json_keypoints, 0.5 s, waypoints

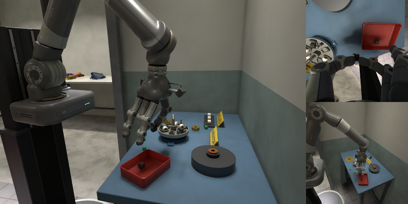R 526 16 114, -10 0 -99, -30 -95 3, 8, tips 0 -17 158, 30 95 176, 0 14 160, -30 95 176. Base. Camera 781 -529 361, -41 87 -26, 91 41 -4
{"arm": {"points": [538.1, 15.4, 233.4, 530.1, 29.2, 113.7, 521.9, 2.9, 114.4], "thumb": [0.0, -17.0, 157.9], "index": [30.3, 95.2, 176.1], "middle": [0.0, 13.9, 160.0], "ring": [-30.3, 95.2, 175.8]}, "base": [0.0, 0.0, 0.000]}

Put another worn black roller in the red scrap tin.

{"arm": {"points": [537.3, -72.7, 188.7, 538.2, -66.8, 68.5, 532.9, -86.0, 69.2], "thumb": [0.0, -9.0, 153.8], "index": [30.3, 95.3, 176.2], "middle": [0.0, 2.9, 154.0], "ring": [-30.3, 94.8, 175.9]}}
